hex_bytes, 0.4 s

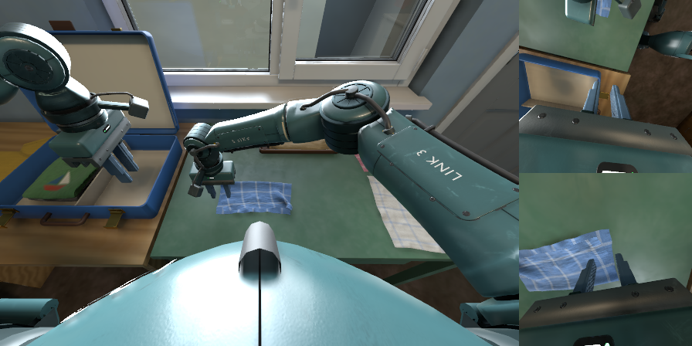R -119 476 319, 5 100 -1, -100 5 0, 36. L -272 289 248, 1 100 -1, 1 -1 -100, 20. Base. Head 0 50. Camera 1265, 0 76 65, 100 0 0

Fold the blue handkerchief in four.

7E58168B7800800800ACA800800800800800800D18800800800800800
